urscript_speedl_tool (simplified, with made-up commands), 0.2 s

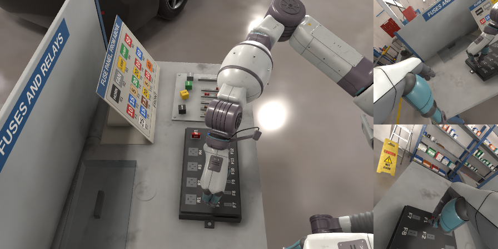R 88 832 401, -3 99 -10, -29 -10 -95, 0, tips 21 48 152, 25 69 154, 9 56 79. L 244 617 154, 0 100 0, 100 0 -4, 119, tips 22 14 152, 30 -130 154, 6 -130 154. Camera 905, 1 77 63, 100 -1 0

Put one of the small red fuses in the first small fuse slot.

right: speedl(in_tool([0.000, -0.005, 0.012, 0.00, 0.00, 0.00]), a=5)
right: rq_move(255)
right: set_thumb([0.000, 0.000, 0.000])
right: set_index([0.000, 0.000, 0.000])
right: set_middle([0.000, 0.000, 0.000])
left: speedl(in_tool([0.000, 0.000, 0.000, 0.00, 0.00, 0.00]), a=5)
left: rq_move(0)
left: set_thumb([0.000, 0.000, 0.000])
left: set_index([0.000, 0.000, 0.000])
left: set_middle([0.000, 0.000, 0.000])
